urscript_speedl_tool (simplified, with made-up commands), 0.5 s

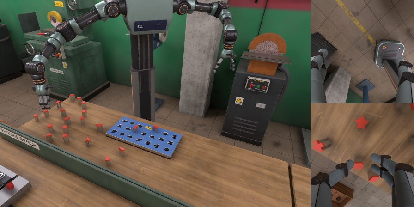R -643 643 1002, 0 100 0, 23 0 -97, 32, tips 0 -25 145, 12 24 147, -12 24 147. L 489 539 1321, 0 100 0, -95 0 -32, 126, tips 0 75 145, 12 -74 147, -12 -74 147. Base. Camera 730, 0 53 85, 100 0 0

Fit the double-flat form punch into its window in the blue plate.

right: speedl(in_tool([-0.043, -0.016, 0.018, 0.01, 0.00, 0.07]), a=5)
right: rq_move(191)
right: set_thumb([0.000, 0.000, 0.000])
right: set_index([0.000, 0.000, 0.000])
right: set_middle([0.000, 0.000, 0.000])
left: speedl(in_tool([0.000, 0.000, 0.000, 0.00, 0.00, 0.00]), a=5)
left: rq_move(0)
left: set_thumb([0.000, 0.000, 0.000])
left: set_index([0.000, 0.000, 0.000])
left: set_middle([0.000, 0.000, 0.000])
set_base([0.000, 0.000, 0.000])
